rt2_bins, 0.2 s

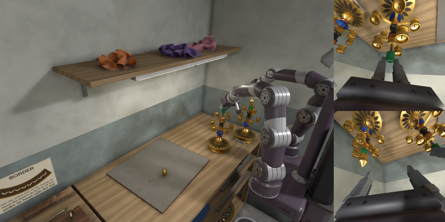R 372 -271 378, 59 -15 -79, 25 97 0, 94. L 448 -112 314, 52 -40 -75, 61 79 0, 23. Base. Camera -61 1011 843, 60 -67 -43, -74 -67 2

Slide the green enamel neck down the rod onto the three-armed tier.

0 128 128 128 128 128 128 0 128 128 125 128 128 128 254 128 128 128
